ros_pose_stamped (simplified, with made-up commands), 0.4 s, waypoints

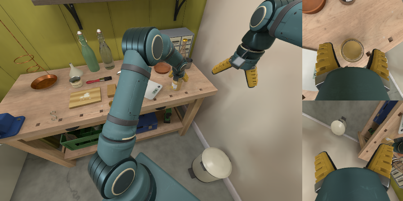R 532 16 333, 0 0 -100, 0 100 0, 87. L 698 285 103, 49 11 -87, 21 -98 0, 75. Camera 72 47 616, 52 39 -76, 60 -80 0
right_pose: {position: {x: 0.5316, y: 0.0157, z: 0.3328}, orientation: {x: 0.000, y: -1.000, z: 0.000, w: 0.000}}
right_gripper: {position: 0.0870}
left_pose: {position: {x: 0.6979, y: 0.2853, z: 0.1032}, orientation: {x: -0.960, y: -0.101, z: -0.258, w: 0.030}}
left_gripper: {position: 0.0752}

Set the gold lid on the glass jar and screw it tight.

right_pose: {position: {x: 0.5333, y: 0.0183, z: 0.3298}, orientation: {x: -0.009, y: -1.000, z: -0.007, w: 0.005}}
left_pose: {position: {x: 0.6943, y: 0.2852, z: 0.1082}, orientation: {x: -0.961, y: -0.101, z: -0.257, w: 0.030}}
left_gripper: {position: 0.0746}
